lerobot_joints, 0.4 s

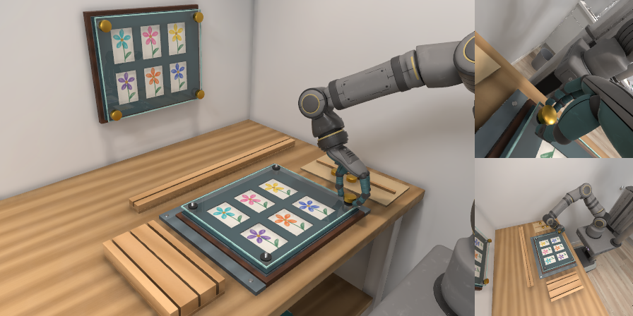R joints 56 46 58 99 -33 96 -162, 366 -97 53, -1 0 -100, -100 5 1, 29, tips 13 18 104, 20 59 105, 5 60 105. Torso joints 532. Base. Camera 12 585 511, 64 -62 -45, -68 -73 2
{"j1.pos": 56.3, "j2.pos": 46.4, "j3.pos": 58.2, "j4.pos": 99.0, "j5.pos": -32.8, "j6.pos": 96.5, "j7.pos": -162.4, "grip.pos": 35, "thumb_x.pos": 12.9, "thumb_y.pos": 18.3, "thumb_z.pos": 104.2, "index_x.pos": 20.2, "index_y.pos": 59.2, "index_z.pos": 105.4, "middle_x.pos": 5.4, "middle_y.pos": 59.7, "middle_z.pos": 105.5, "t1.pos": 531.6, "forward.pos": 0.0, "left.pos": 0.0, "turn_left.pos": 0.0}

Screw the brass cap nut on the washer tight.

{"j1.pos": 56.7, "j2.pos": 46.3, "j3.pos": 58.0, "j4.pos": 98.9, "j5.pos": -31.7, "j6.pos": 96.0, "j7.pos": -161.1, "grip.pos": 24, "thumb_x.pos": 12.9, "thumb_y.pos": 22.3, "thumb_z.pos": 104.1, "index_x.pos": 20.2, "index_y.pos": 54.2, "index_z.pos": 105.4, "middle_x.pos": 5.4, "middle_y.pos": 53.7, "middle_z.pos": 105.5, "t1.pos": 531.6, "forward.pos": 0.0, "left.pos": -0.1, "turn_left.pos": 0.0}
